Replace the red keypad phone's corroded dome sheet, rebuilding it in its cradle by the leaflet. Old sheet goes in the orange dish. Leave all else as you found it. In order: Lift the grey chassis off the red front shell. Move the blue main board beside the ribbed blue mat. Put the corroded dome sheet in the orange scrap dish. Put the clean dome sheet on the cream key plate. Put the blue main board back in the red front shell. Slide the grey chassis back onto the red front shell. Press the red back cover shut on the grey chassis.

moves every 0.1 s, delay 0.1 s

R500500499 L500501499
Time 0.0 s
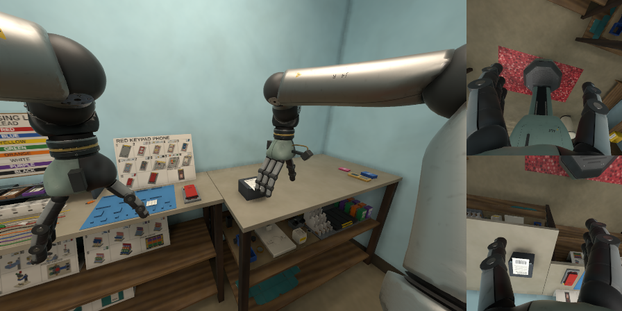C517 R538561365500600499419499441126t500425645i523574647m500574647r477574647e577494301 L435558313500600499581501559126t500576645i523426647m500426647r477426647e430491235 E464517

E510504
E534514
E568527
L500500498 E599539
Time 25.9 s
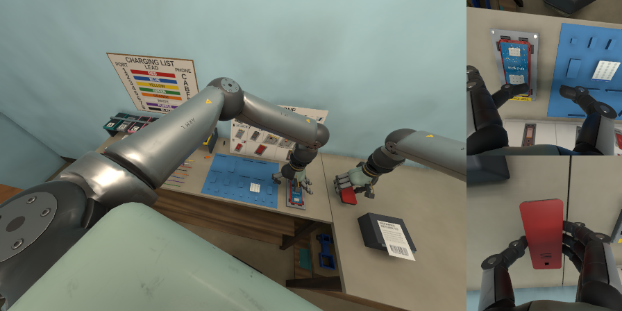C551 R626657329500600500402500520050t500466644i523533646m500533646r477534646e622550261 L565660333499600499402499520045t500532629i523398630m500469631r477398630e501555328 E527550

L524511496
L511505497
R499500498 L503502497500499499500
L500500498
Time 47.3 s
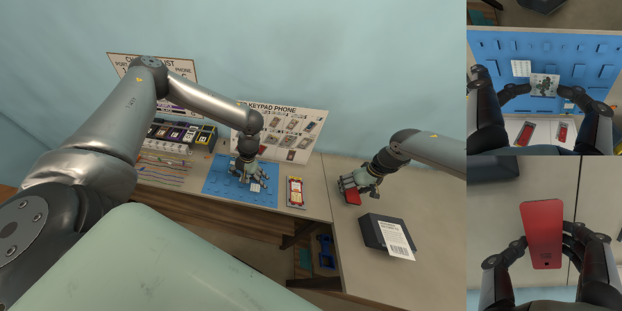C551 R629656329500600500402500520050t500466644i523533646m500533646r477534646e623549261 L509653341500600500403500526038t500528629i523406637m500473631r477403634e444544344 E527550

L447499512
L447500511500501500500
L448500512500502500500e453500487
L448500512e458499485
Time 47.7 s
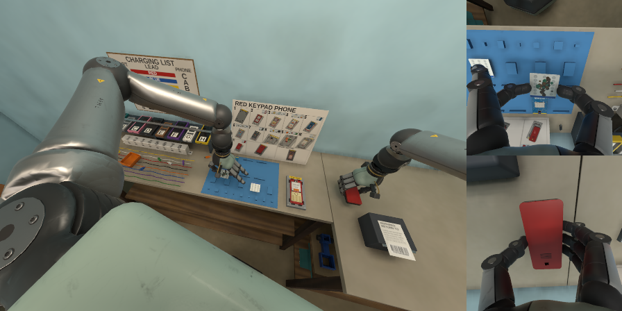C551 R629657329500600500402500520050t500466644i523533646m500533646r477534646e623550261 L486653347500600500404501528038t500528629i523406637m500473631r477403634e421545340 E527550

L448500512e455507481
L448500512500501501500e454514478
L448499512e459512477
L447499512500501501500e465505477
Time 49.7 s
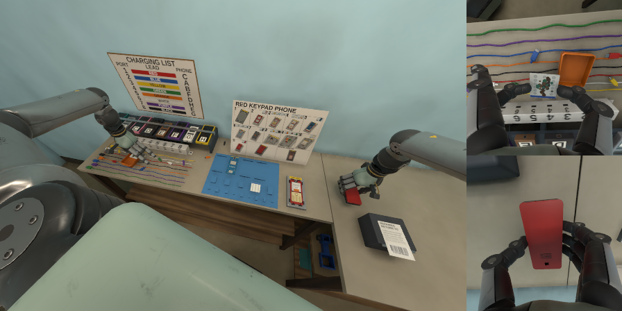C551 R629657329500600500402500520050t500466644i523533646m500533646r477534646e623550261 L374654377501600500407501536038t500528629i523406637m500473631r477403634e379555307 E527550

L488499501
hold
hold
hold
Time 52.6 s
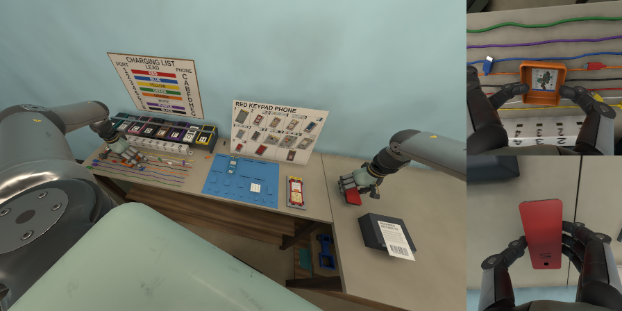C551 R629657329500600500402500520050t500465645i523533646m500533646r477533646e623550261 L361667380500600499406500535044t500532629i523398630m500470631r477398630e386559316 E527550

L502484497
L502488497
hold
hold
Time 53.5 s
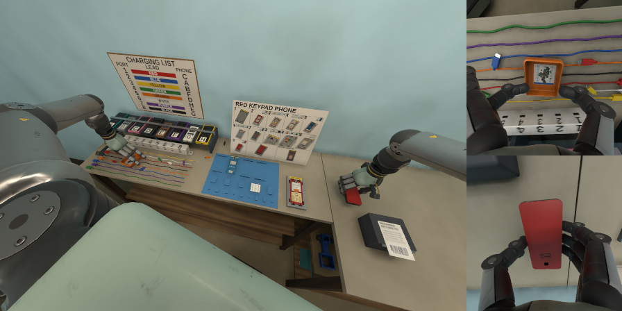C551 R629657329500600500402500520050t500465645i523533646m500533646r477533646e623550261 L361662380500600499406500535044t500532629i523398629m500470631r477398629e385557314 E527550

hold
hold
L512495494
L524490491500499500500
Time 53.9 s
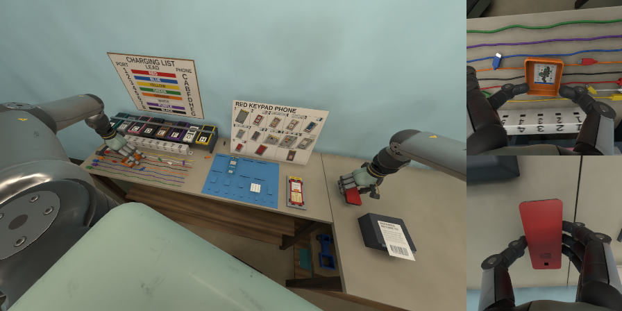C551 R629657329500600500402500520050t500465645i523533646m500533646r477533646e623550261 L361661380500600499406500535044t500532629i523398629m500470631r477398629e385557314 E527550

L536485489
L545483487500499500500
L551485485500499500500
L552489485
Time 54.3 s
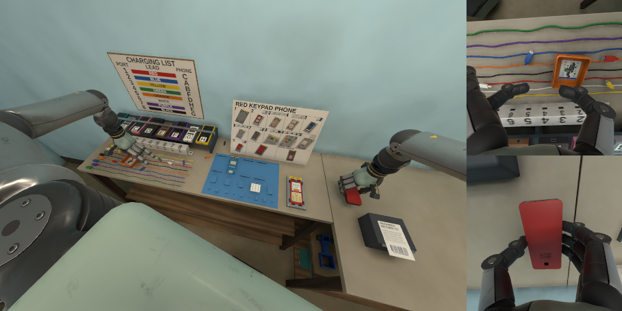C551 R629657329500600500402500520050t500465645i523533646m500533646r477533646e623550261 L378655376500600500406500534044t500532629i523398629m500470631r477398629e378555306 E527550

L553494485500499499500
L552498486499498499500
L553499485
L555499486500499500500
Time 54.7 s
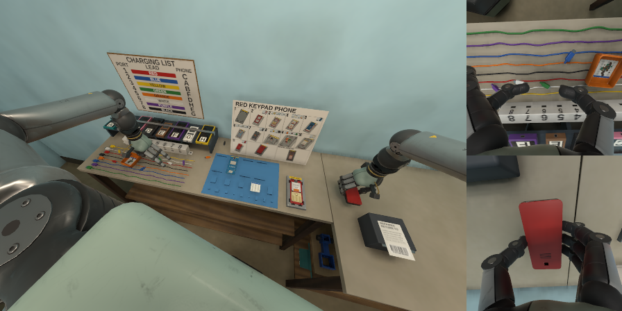C551 R629657329500600500402500520050t500465645i523533646m500533646r477533646e623550261 L400653370500600500405500532044t500532629i523398629m500470631r477398629e376555303 E527550

L553499485500499500500
L553499485500499499500
L553499486500499499500
L552499486500498500500
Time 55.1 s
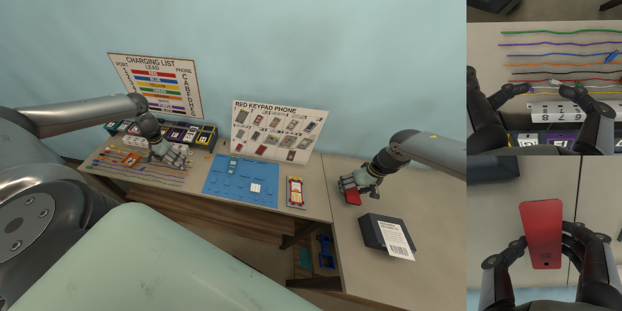C551 R629657329500600500402500520050t500465645i523533646m500533646r477533646e623550261 L424653364500600500405500530044t500532629i523398629m500470631r477398629e380555308 E527550

L553499486e523497529
L553499486e526496530
L554499485500499499500e529498530
L554499485e532500530
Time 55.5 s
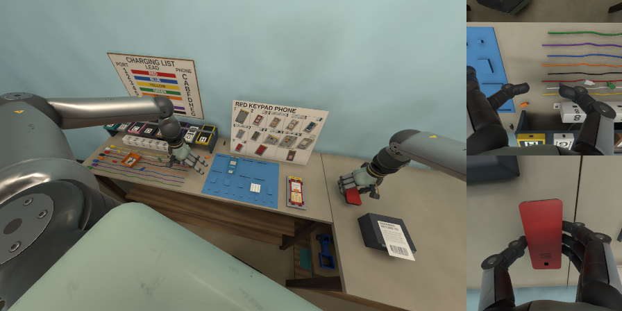C551 R629657329500600500402500520050t500465645i523533646m500533646r477533646e623550261 L446653358499600500404499528044t500532629i523398629m500470631r477398629e388554318 E527550

L554499485500499500500e537499530
L552499486500498500500e540500528
L553499486e542501527
L554500485e545501525
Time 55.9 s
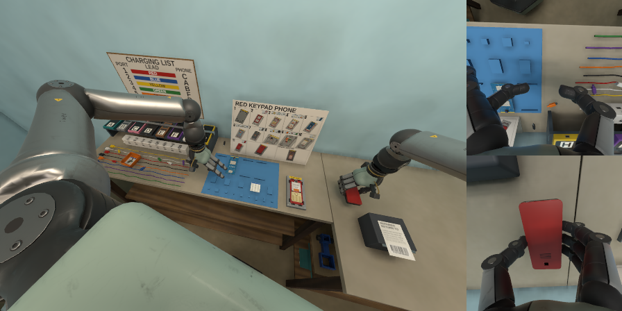C551 R629657329500600500402500520050t500465645i523533646m500533646r477533646e623550261 L469653352499600500403499526044t500532629i523398629m500470631r477398629e402553330 E527550

L554500485500499499500
L552499486
L552503486500499500500
L552508486500498500500
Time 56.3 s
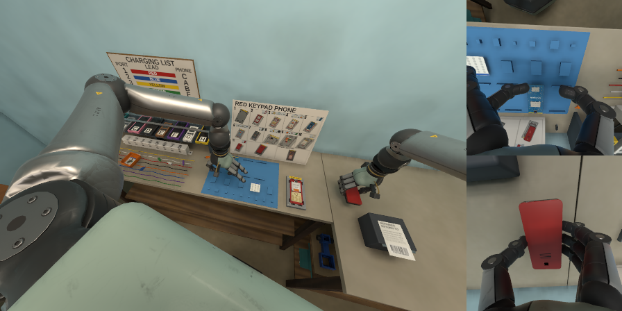C551 R629657329500600500402500520050t500465645i523533646m500533646r477533646e623550261 L492653346500600500403500525044t500532629i523398629m500470631r477398629e422553340 E527550

L551514486
L548518486e551511506
L547520487500499500500e550513502
L545520488e547518498
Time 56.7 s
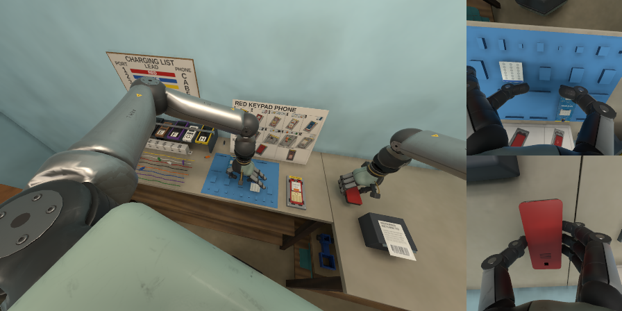C551 R629656329500600500402500520050t500465645i523533646m500533646r477533646e623549261 L516660340499600499403499522044t500532629i523398629m500470631r477398629e450559345 E527550

L535516489501499499500e535515497
L522511492e523510497
L511505496
L504501498
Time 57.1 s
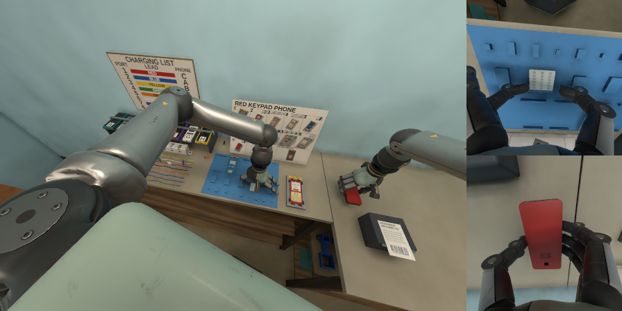C551 R628657329500600500402500520050t500465645i523533646m500533646r477533646e622550261 L527666337500600500402500521044t500532629i523398629m500470631r477398629e460563344 E527550

hold
hold
hold
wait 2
L499500500
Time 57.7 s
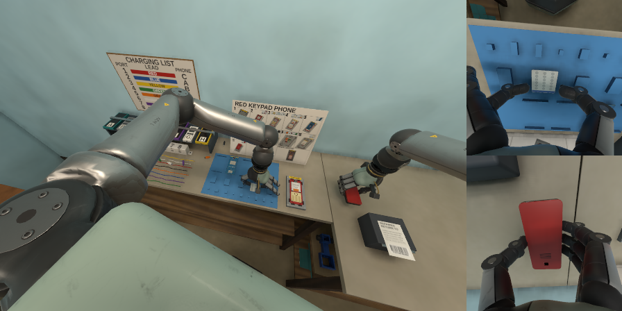C551 R628657329500600500402500520050t500465645i523533646m500533646r477533646e622550261 L527667337500600500402500522044t500532629i523398629m500470631r477398629e461564344 E527550

hold
hold
hold
L501505499
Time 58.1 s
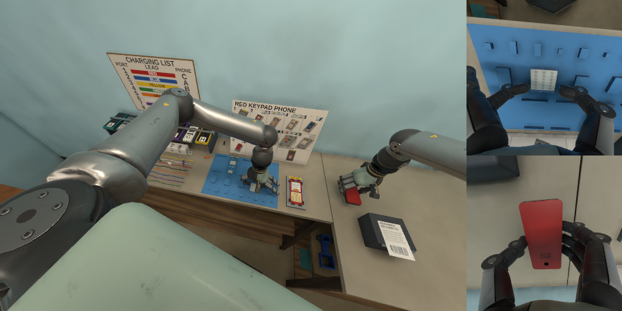C551 R628657329500600500402500520050t500465645i523533646m500533646r477533646e622550261 L527667337500600500402500522044t500532629i523398629m500470631r477398629e461564344 E527550

L501510499
L500510499
L500508499
L500505498
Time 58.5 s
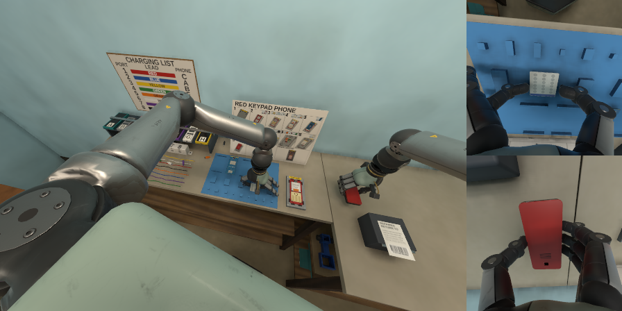C551 R628657329500600500402500520050t500465645i523533646m500533646r477533646e622550261 L527670338500600500402500521044t500532629i523398629m500470631r477398629e461566343 E527550

hold
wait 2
L501499499
hold
L501499498
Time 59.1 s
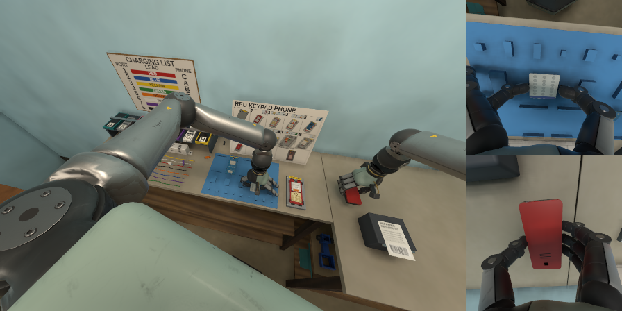C551 R629657329500600500402500520050t500465645i523533646m500533646r477533646e622550261 L527671338500600500402500521044t500532629i523398629m500470631r477398629e462567343 E527550

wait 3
Lt500495500m500504500
Lt500498499m500502499
Lt500497499i500503503m500502499r500503503
Lt500497500i500499500m500502500r500499500
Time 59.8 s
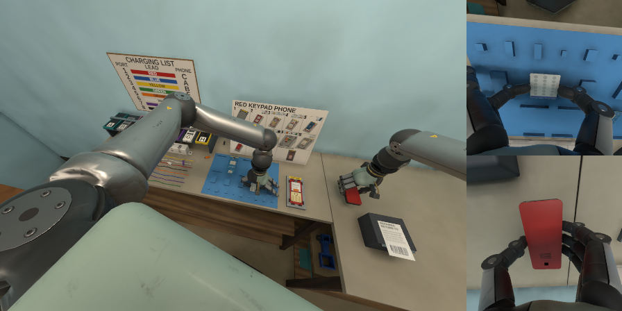C551 R628657329500600500402500520050t500465645i523533646m500533646r477533646e622550261 L527671338500600500402500521040t500529629i523398629m500472630r477398629e462566343 E527550

Lt500499500i500501501m500502500r500501500
Li500502502r500501501
L500498498m500502500r500502501
L500497499i500501501
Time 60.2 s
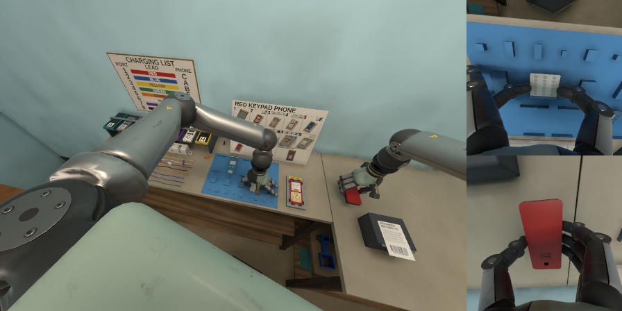C551 R628657329500600500402500520050t500465645i523533646m500533646r477533646e622550261 L527671337500600500402500521037t500528629i523400632m500473630r477401632e462566343 E527550

L501496499t500499500m500502500r500501500
L501496498i500501501r500503503
L500494498r500503502
L500491499m500502499r500503503
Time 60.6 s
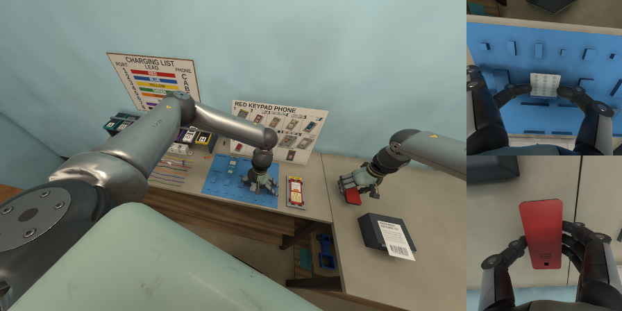C551 R628657329500600500402500520050t500465645i523533646m500533646r477533646e622550261 L528670337500600500402500522037t500528629i523401632m500474631r477402633e462566343 E527550

L500492499t500498499r500500499
L500496498
hold
hold
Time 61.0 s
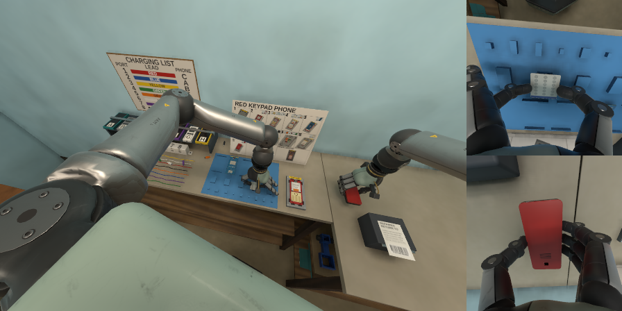C551 R628657329500600500402500520050t500465645i523533646m500533646r477533646e622550261 L527667338500600500402500522036t500528629i523401633m500474630r477406636e461564344 E527550

L510495496
L521490493
L534488489
L543490486e544498490
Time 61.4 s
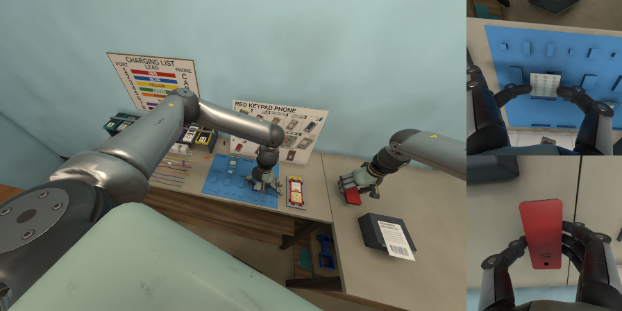C551 R629657329500600500402500520050t500465645i523533646m500533646r477533646e623550261 L534665336500600500402500521036t500528629i523401633m500474630r477406637e465564343 E527550

L548494484e548499486
L551498483e550503481
L551500483e551503477
L548501484e550495474
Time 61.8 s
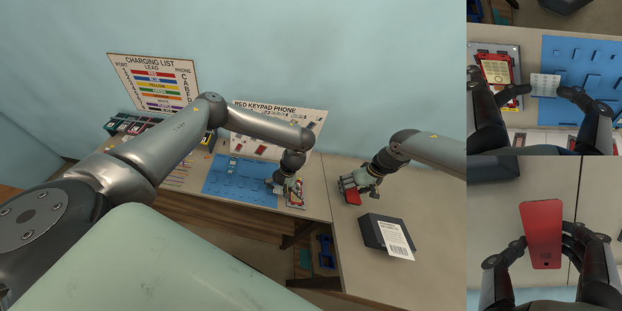C551 R628657329500600500402500520050t500465645i523533646m500533646r477533646e622550261 L554663330500600500402500521036t500528629i523401633m500474630r477406637e484564337 E527550

L543506486e544500473
L535510489e534508474
L521513492e522511481
L509511497
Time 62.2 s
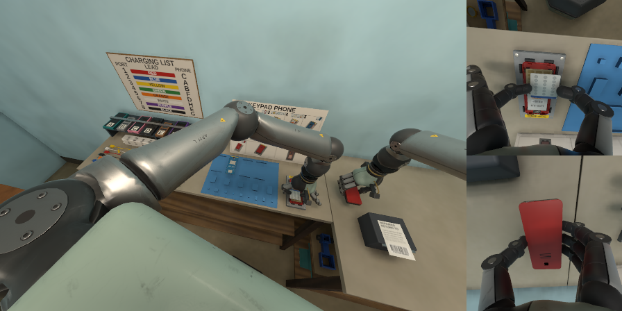C551 R628657329500600500402500520050t500465645i523533646m500533646r477533646e622550261 L571666325500600500402500522036t500528629i523401633m500474630r477406637e503563326 E527550

L502507498
L500502498
hold
hold
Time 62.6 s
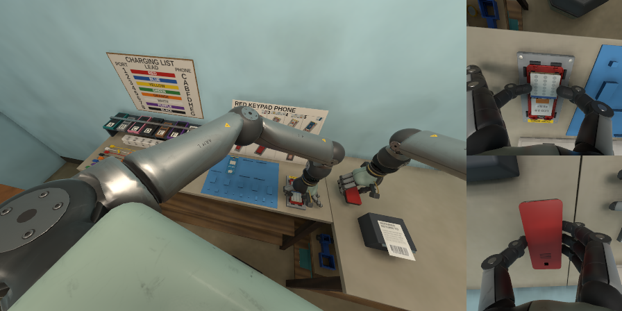C551 R628657329500600500402500520050t500465645i523533646m500533646r477533646e622549261 L573668324500600500402500522036t500528629i523401633m500474630r477406637e506565324 E527550

L500501499
L500503499
L500503498
L500503498
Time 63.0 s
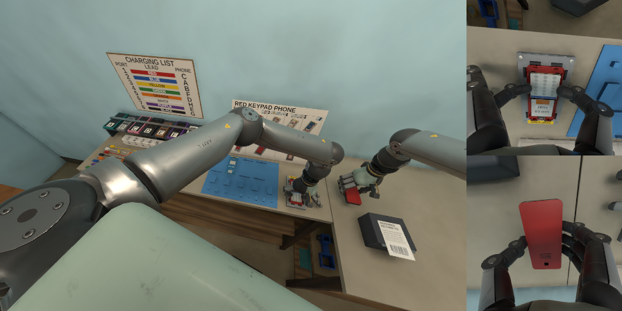C551 R628657329500600500402500520050t500465645i523533646m500533646r477533646e622549261 L573669324500600500402500522036t500528629i523401633m500474630r477406637e506566323 E527550

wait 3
L499502499
hold
hold
Lt500499500r500496497
Lm500501500r500499499
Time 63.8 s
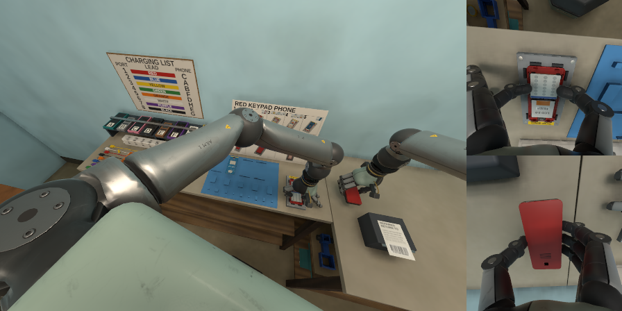C551 R628657330500600500402500520050t500465645i523533646m500533646r477533646e622550261 L573670325500600500402500522036t500528628i523401633m500474630r477406637e506566323 E527550

Lt500501500m500499500r500501500
Lr500501501
Lt500502500r500503502
Lm500498500
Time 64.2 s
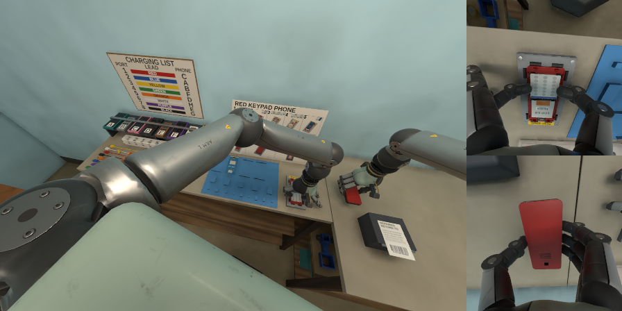C551 R628657329500600500402500520050t500465645i523533646m500533646r477533646e622550261 L573670324500600500402500522037t500528628i523401633m500474629r477406636e506566323 E527550

Lt500503501m500497501r500501500
hold
L499500498t500503501r500494496
L499497498t500503501
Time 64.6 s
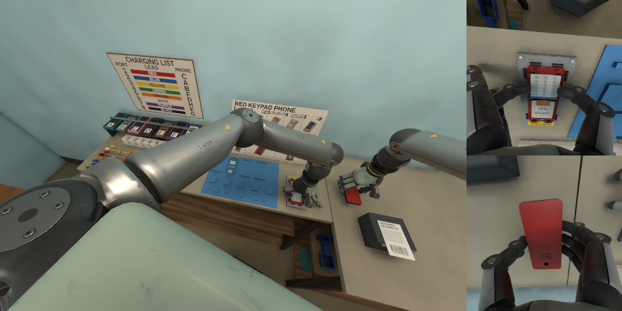C551 R628657329500600500402500520050t500465645i523533646m500533646r477533646e622549261 L573670324500600500402500522039t500529628i523401633m500472629r477412640e506566323 E527550

L499494499t500503501
L500492499t500501500i500499499r500495496
L500492498i500497498r500493495
Li500497497r500495496
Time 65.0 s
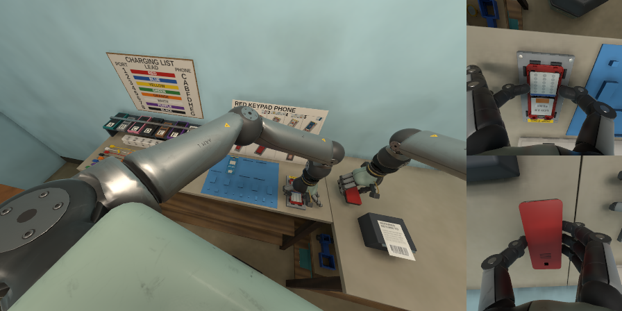C551 R628657329500600500402500520050t500465645i523533646m500533646r477533646e622549261 L573668324500600500402500522043t500531629i523401633m500471630r477406637e506565324 E527550

Lt500500501i500497497r500495496
Lr500495496
hold
L500499498i500499499m500499501
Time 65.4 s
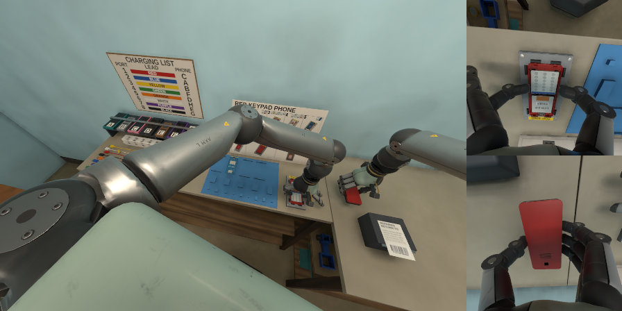C551 R628657329500600500402500520050t500465645i523533646m500533646r477533646e622549261 L573667324500600500402500522043t500532629i523398630m500471630r477399631e505564324 E527550

Lr500498498
hold
Lr500498498
Lr500497497
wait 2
L491495503t500501500m500499500
L481491509
L470488517
